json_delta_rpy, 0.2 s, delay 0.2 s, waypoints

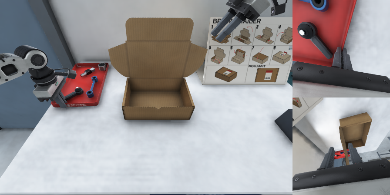R 581 -241 1060, 0 50 -87, -100 0 0, 38. L 479 344 821, 0 0 -100, -100 -5 0, 3. Base. Head 0 45. Camera 121 0 1220, 70 0 -71, 0 -100 0

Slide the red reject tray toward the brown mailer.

{"left": {"position": {"x": -60.2, "y": -25.3, "z": 0.0}, "rotation": {"roll": -1.3, "pitch": 0.0, "yaw": 1.9}, "grip": 0.01}, "base": {"forward": -0.1, "left": 0.0, "turn_left": 0.0}}
